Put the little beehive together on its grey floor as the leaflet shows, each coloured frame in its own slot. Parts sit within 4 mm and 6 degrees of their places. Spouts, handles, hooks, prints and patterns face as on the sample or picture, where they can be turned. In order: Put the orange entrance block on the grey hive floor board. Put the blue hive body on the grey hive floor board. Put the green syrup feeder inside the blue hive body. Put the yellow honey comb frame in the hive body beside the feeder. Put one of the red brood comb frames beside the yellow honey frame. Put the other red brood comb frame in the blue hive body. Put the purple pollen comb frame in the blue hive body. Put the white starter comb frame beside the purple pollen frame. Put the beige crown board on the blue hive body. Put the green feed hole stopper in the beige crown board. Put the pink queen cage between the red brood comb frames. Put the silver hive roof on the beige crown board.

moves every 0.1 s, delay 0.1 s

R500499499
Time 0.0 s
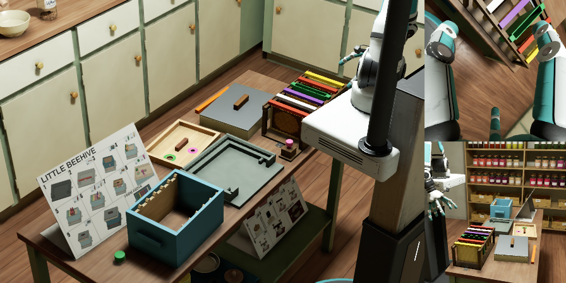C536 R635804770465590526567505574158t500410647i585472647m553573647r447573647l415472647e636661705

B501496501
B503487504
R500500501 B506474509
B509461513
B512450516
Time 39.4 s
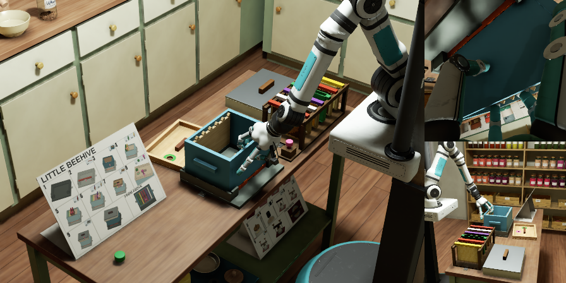C536 R533839711454581536435442549039t500472646i608465634m516522646r484522647l394466636e610701705

R502472501l494498495
R506467498499501500500
R511464498498502501500l496499496
R515461507496505502500l498499498
R517462520493508503500
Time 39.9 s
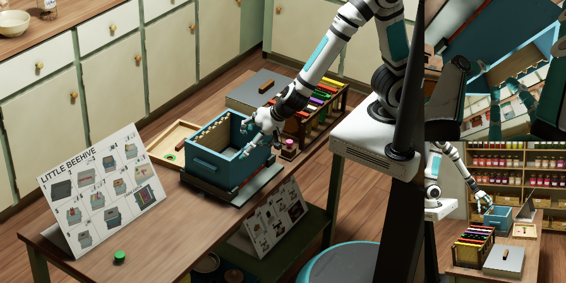C536 R536823710453581535438442552038t500473647i612463629m516521646r484522647l388464630e624695710

R516472533490511504500
R513483541489513504500
R510493547489514504500
R509499549489515504500
R508501549489515504500
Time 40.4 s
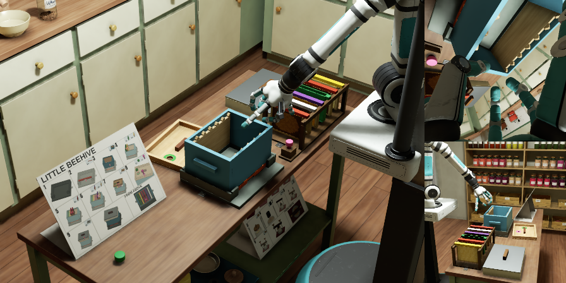C536 R543813730454584530455450574038t500473647i612463629m516521646r484522647l387463629e646692717

R509502549489514503500
R510503548489514503500
R512502545490514502500
R514502542490514500500
R516502540490514500500
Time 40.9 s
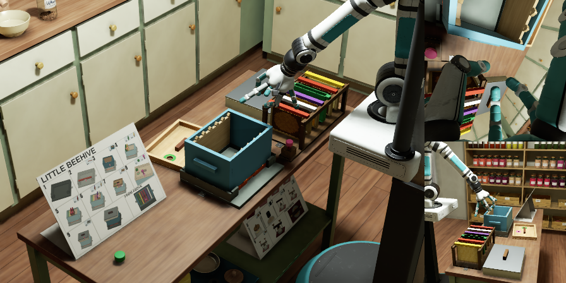C536 R548815754457587524480465591038t500473647i612463629m516521646r484522647l387463629e647692717

R519503539490514499500
R522502538490515498500
R524502537490515497500
R526503535491515496500
R528503533491515494500
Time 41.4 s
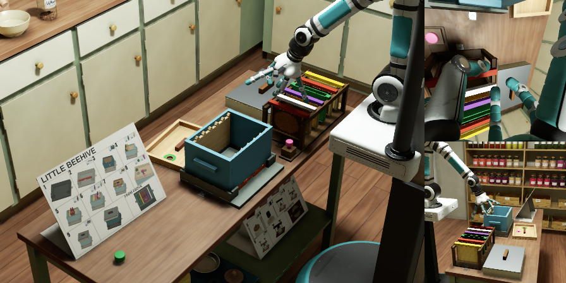C536 R559817774465592517505484599038t500473647i612463629m516521646r484522647l387463629e644692719

R530503531491516493500
R531503530492516493500
R532503528493515493500
R532504528493515492500
R532505528493515491500
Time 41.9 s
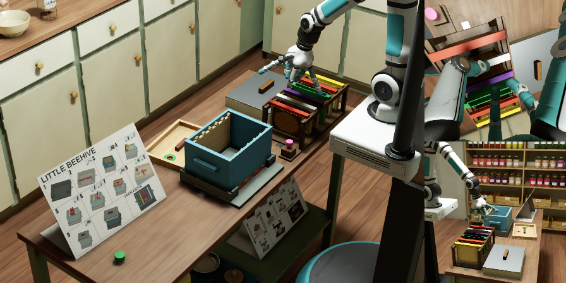C536 R576819789480597509531497595038t500473647i612463629m516521646r484522647l387463629e640692724

R532508527494516491500
R532510527495516491500
R530515525496514492500
R526520522496512493500
R518520514498509495500
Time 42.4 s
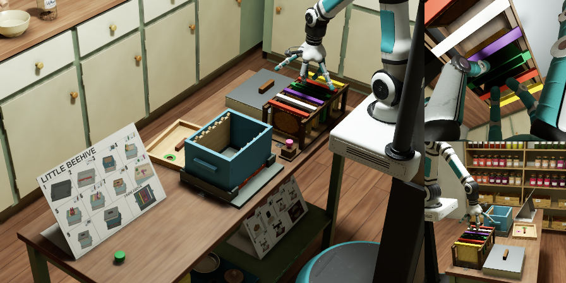C536 R592825803496600502556501583038t500473647i612463629m516521646r484522647l387463629e635694735

R509516507499504497500
R503509502500501499500
hold
hold
hold
hold
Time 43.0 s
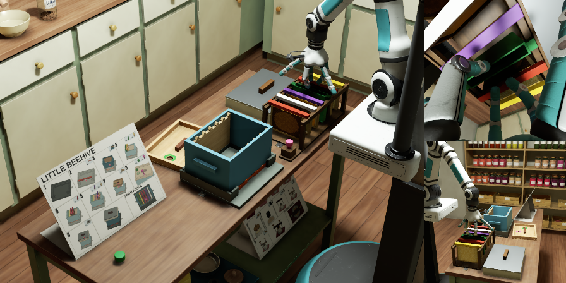C536 R596831806500600500561500579038t500473647i612463629m516521646r484522647l387463629e632697743

hold
R501499499
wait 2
R500503499
R501507499
R501512499
R501514500
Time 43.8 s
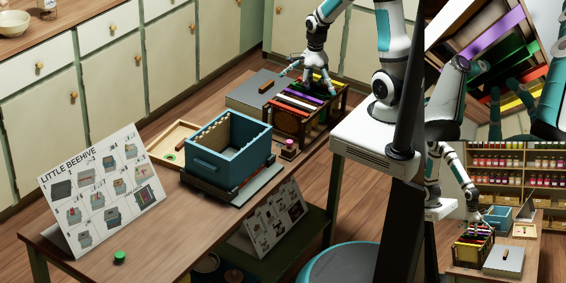C536 R596833806500600500561500580038t500473647i612463629m516521646r484522647l387463629e632697744

R501512500
R501509500
hold
hold
R501499499
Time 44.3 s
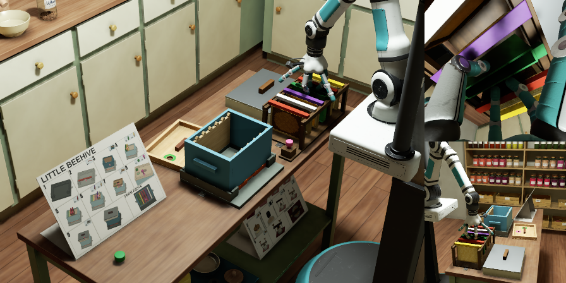C536 R596838806500600500561500580038t500473647i612463629m516521646r484522647l387463629e629699748

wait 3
Rt500504500m498498500r502497500
Rt500505500m497497500r503496500
Rt500505500m497497500r503496500
Rt500505500m497496500r503496500
Rt500501500m500499500r500499500
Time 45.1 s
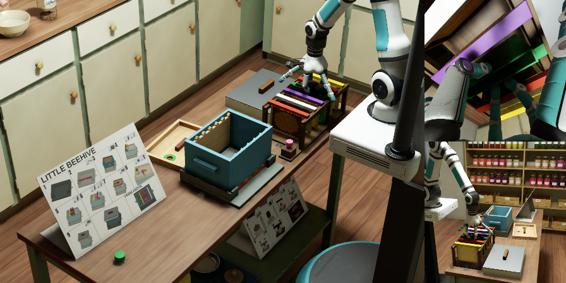C536 R596838806500600500561500580029t500478647i612463629m514519646r487519647l387463629e629699747

Rt500507496i498501502m497495497r503495497l501501501
Rt500513493i496502504m493491494r507490494l504501504
Rt500517490i494502505m491488492r509488492l507502506
R501496500t500519488i494502505m491486491r510486490
R501490500t500519488i494502505r508485491l506502505
R500479499t500519488i494502505m493486492l506502505
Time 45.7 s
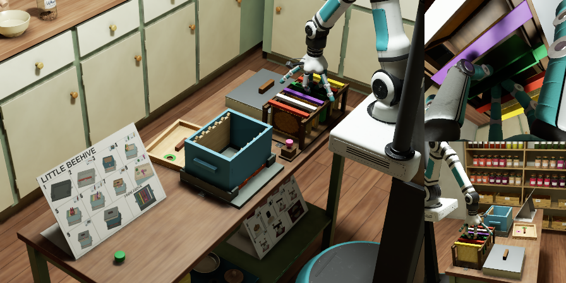C536 R596838806500600500561500580021t500481645i607465634m509516645r491516645l393465634e630698747

R500466499t500520487i494502504m493484491r507484491l506502505
R501456499t500521487i494502504l506502504
R501452500i493502504m494484491r506484491l503501502
R500451499i493502504
R499451498t500520487i493502504m495484491r505484491l503501502
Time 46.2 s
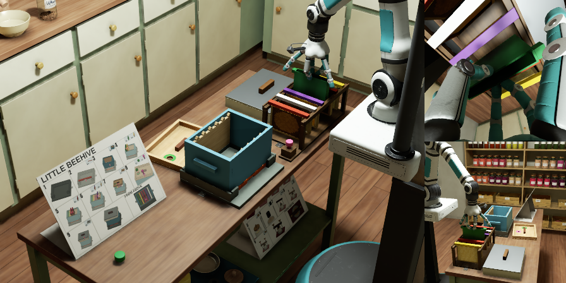C536 R596820805500600500561500580021t500482645i599468640m509516644r491516645l401468640e636694736

R492456490i493502504
R481465478
R471476468t500520488m495484492r504484492
R465487462
R463494460
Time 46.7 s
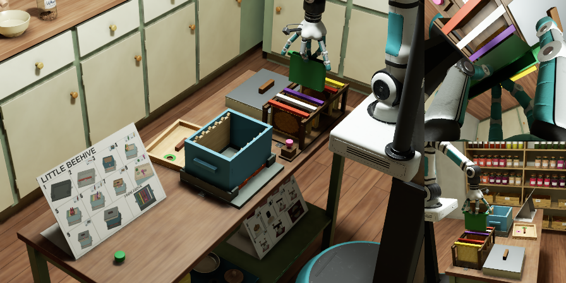C536 R588800797500600500561500580021t500481645i590471645m509516644r491516645l404469642e642692723

R463496459m496484492
R463496459t500519488m497485492r503484492
R463495459t500519489m498485492r502484492
R463495459t500518489m498485493
R463495459m499485493r502485493
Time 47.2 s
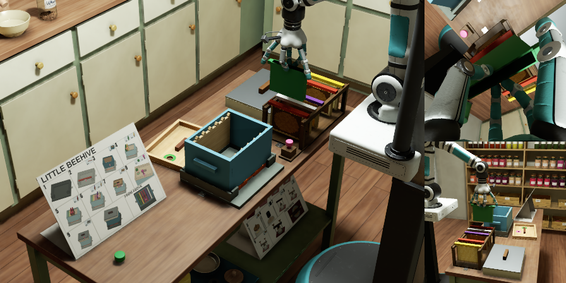C536 R568797776500600501561499580021t500481645i589471645m509515645r490515645l404469642e642692721

R463496459t500518489m499486493
R462495459
R462495459r501486493
R463495460
R463496460t500519489m500486494r500485493
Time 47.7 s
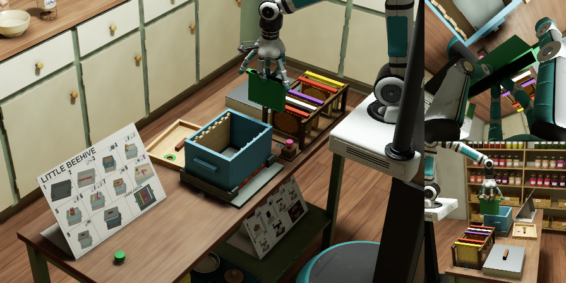C536 R547794754500600501561499580021t500480646i589471645m510515645r490515645l404469642e635692722

R463495459
R464495459
R464494460
R464494460
R463495459
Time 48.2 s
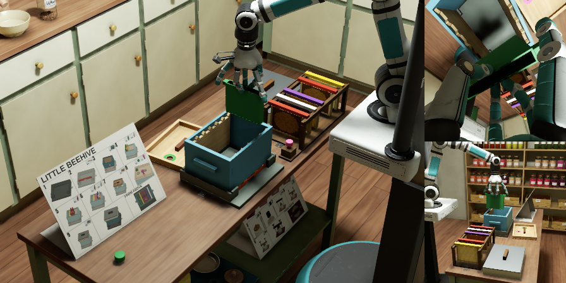C536 R527792732500600501561499580021t500480646i589471645m510515645r490515645l404469642e622695721

R463495459m501486494r499486494
R464495460
R468502464
R475515471m502486494
R485522482
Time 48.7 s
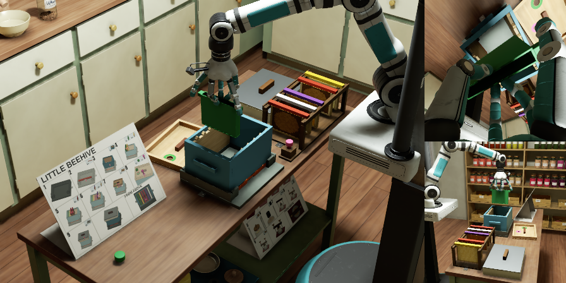C536 R506791711500600501561499579021t500480646i589471645m510515645r490515645l404469642e605702716

R494519492
R500511498m502487495r498486495
hold
hold
hold
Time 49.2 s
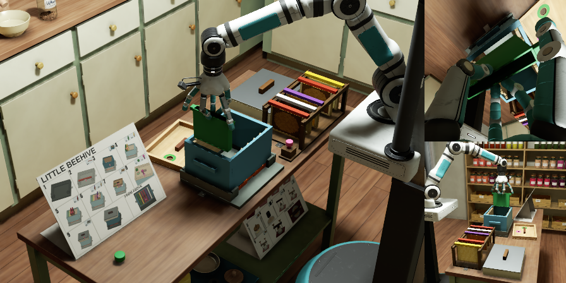C536 R502800706500600500561500580021t500480646i589471645m510515645r490515645l404469642e599705714

Rt500518489m503487495r497486494
hold
R502498501
Rm504487495r496487495
R502498501
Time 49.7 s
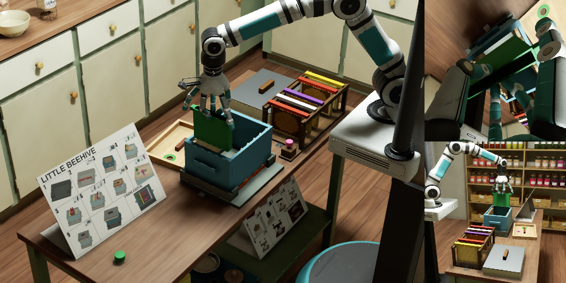C536 R502800706500600500561500580021t500480646i589471645m510515645r490514645l404469642e599705714

hold
Rt500520488r497486495
Ri507498495l495499496
Ri509497494
Ri511496493
Ri512496492l493498495
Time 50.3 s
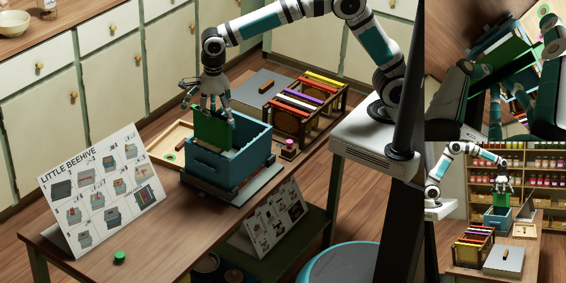C536 R502800706500600500561500580021t500480646i595469641m511514645r489514645l400468640e599705714

Ri512496492l493497494
Ri510497492r497486494l493497494
Ri508498493l494498494
Rl494498495
hold
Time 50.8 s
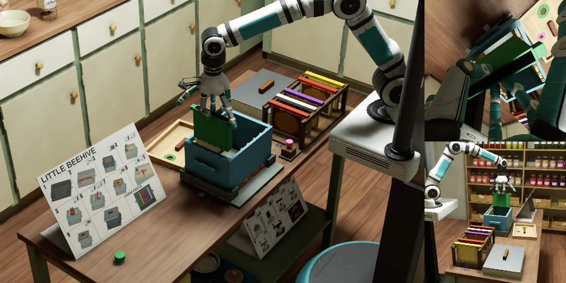C536 R502800706500600500561500580021t500480646i610464631m511514645r489514645l392465632e599705714

hold
R504503502
R505509504499500501500
R504519504
R503529502500500501500
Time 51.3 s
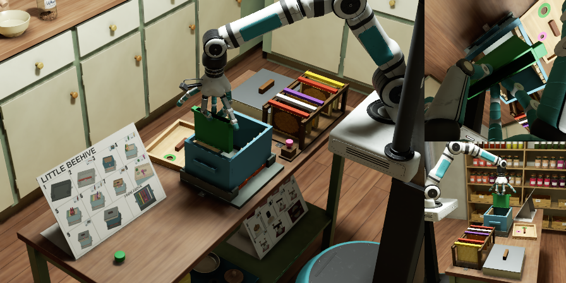C536 R503803707499600499561501580021t500480646i612464629m511514645r489514645l388464629e600705714

R502536500
R502538500
R502535500
R502530501
R502523500
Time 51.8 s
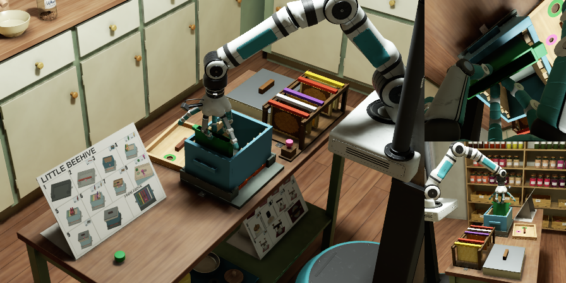C536 R503822707499600500561501580021t500480646i612464629m511514645r489514645l388464629e594709714

R502518500
R502513500
R501509500
R501504500
hold
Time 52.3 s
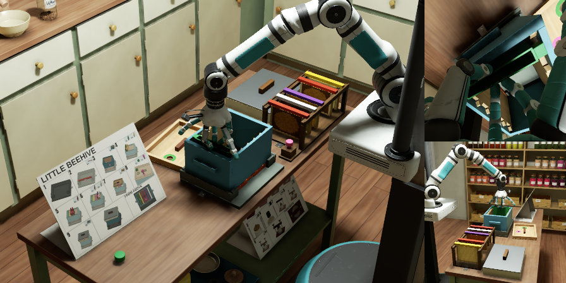C536 R503831707499600500561501580021t500480646i612464629m511514645r489514645l388464629e590712714

hold
R501499500t500510495m500495498r500494498
Rt500501500m499500500r501500500
Rt500499500m501500500r499500500
Rm501500500r499500500
Rt500498500m502500500
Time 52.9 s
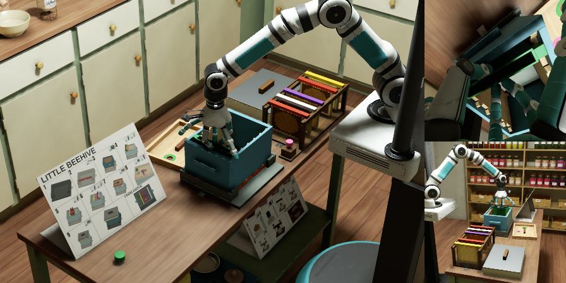C536 R503831707499600500561501580023t500480646i612464629m510517645r490516646l388464629e590712714

Rt500498500r498500499
Rt500497500m502500499
Rt500496500r498500499
Rt500496501m502500499
hold
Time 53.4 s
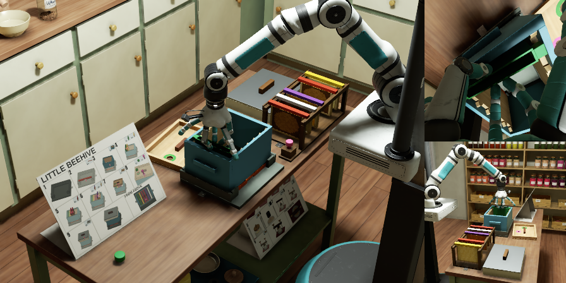C536 R503831707499600500561501580026t500479645i612464629m512517645r488517645l388464629e590712714

R502496500t500496502m500499500
R502491500m499500500
R505483504501500501500t500496502
R511476511501500502500t500499501m500501501r500501501
R520474521502500504500t500501500m501501501r499502501
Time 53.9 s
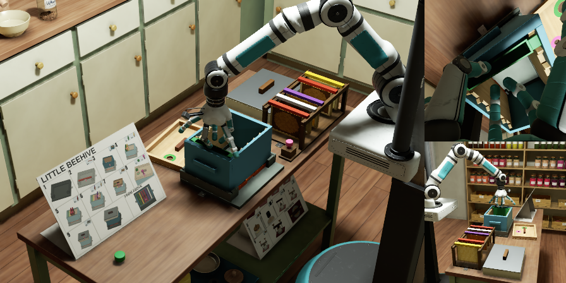C536 R504827708498600500561501580029t500475646i612464629m513517645r487517645l388464629e592711714

R529480530504500506500i500500501m501502501l499500500
R535487536505500508500t500501500i501499500m501502501r499502501
R537492538505500508500
R537495539505501508500m501501501r499501501
R537498539505500508500
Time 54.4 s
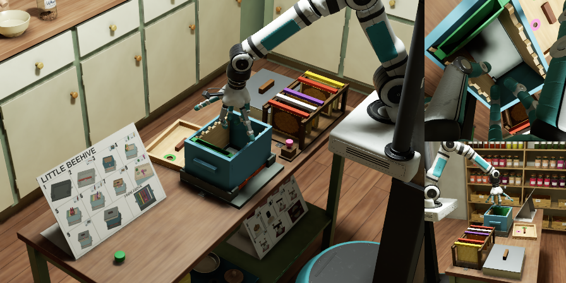C536 R518819724487599507560503580032t500476647i613463629m514519646r486519646l387463629e611699718

R538499539505500508500
R538500540505500508500
R538501540505500507500
R538501540504500506500
R538500540503501504500
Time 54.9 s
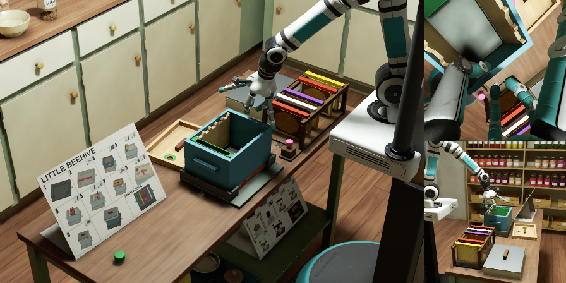C536 R537818745472595515560505580033t500476647i613463629m514520647r486520647l387463629e631693721

R538500541503501503500
R537501541502500502500
R537501541501500501500
R537501542
R537501542500500498500
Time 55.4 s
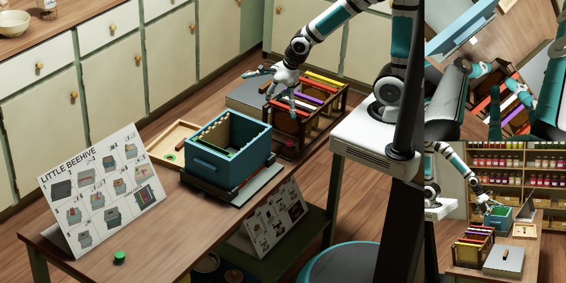C536 R557819766467592518560506580033t500476647i613463629m514520647r486520647l387463629e644692719

R537501541499500497500
R537500541498501496500
R537500542498501494500
R536501542497500492500
R536501542496500492500
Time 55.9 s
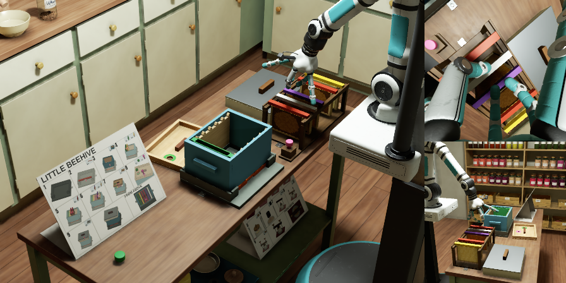C536 R577820787471594516560505580033t500476647i613463629m514520647r486520647l387463629e644692720

R536502542496500491500
R535502542496500490500
R535503541495500490500
R535505540495501491500
R534508539496500491500
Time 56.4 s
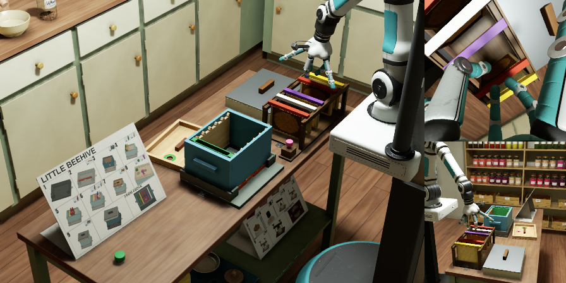C536 R596821808486599508560503580033t500476647i613463629m514520647r486520647l387463629e639693734

R531512536496500491500
R527517531497500492500
R519518523498500494500
R510515512
R504510504
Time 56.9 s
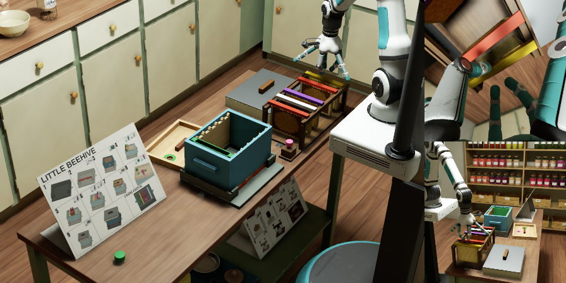C536 R612828825499600500561501579033t500476647i613463629m514520647r486520647l387463629e636699751

hold
hold
hold
hold
hold
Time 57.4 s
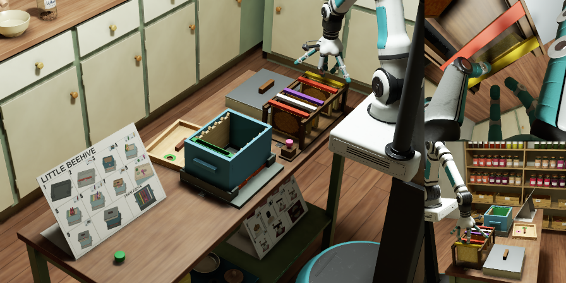C536 R613831827500600500561500579033t500476647i613463629m514520647r486520647l387463629e635700754

R500500498
hold
hold
hold
R500503500t500502500m500499500r501499500
R500507500t500505497i498501501m498497498r503497498l501500501
